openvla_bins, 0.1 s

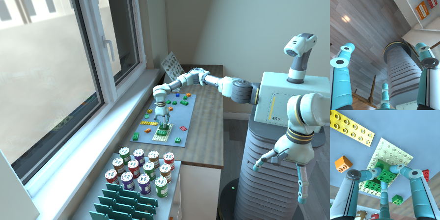R -10 97 1380, 9 86 50, 96 6 -28, 26, tips 0 -17 143, 20 9 145, -21 10 145. L 371 202 629, 7 85 51, -89 -18 42, 142, tips 0 82 147, 71 -41 147, -71 -41 147. Base. Camera 841, -7 -86 -51

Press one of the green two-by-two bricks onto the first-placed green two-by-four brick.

128 128 128 128 128 128 20 128 128 128 128 128 128 128 128 128 128 128 128 128 128 128 255 128 128 128 128 128 128 128 128 128 128 128 128
